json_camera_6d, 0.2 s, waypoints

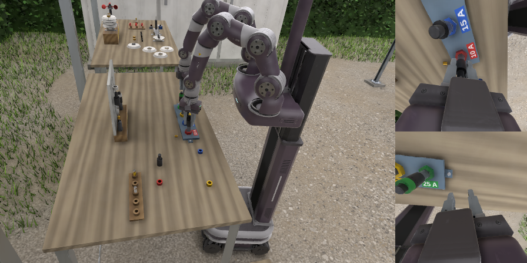R -83 -250 1572, -7 81 58, -47 -54 69, 34. L -41 -46 1307, -8 80 60, 94 26 -22, 24. Base. Camera 815, 8 -80 -59
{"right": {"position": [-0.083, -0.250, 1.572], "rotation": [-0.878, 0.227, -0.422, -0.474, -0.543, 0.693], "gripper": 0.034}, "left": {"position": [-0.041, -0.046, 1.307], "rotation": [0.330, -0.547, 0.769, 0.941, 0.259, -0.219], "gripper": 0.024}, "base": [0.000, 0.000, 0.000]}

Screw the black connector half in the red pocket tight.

{"right": {"position": [-0.082, -0.250, 1.572], "rotation": [-0.878, 0.229, -0.421, -0.474, -0.544, 0.692], "gripper": 0.034}, "left": {"position": [-0.041, -0.044, 1.306], "rotation": [0.708, -0.372, 0.600, 0.702, 0.466, -0.539], "gripper": 0.000}, "base": [0.000, 0.000, 0.000]}
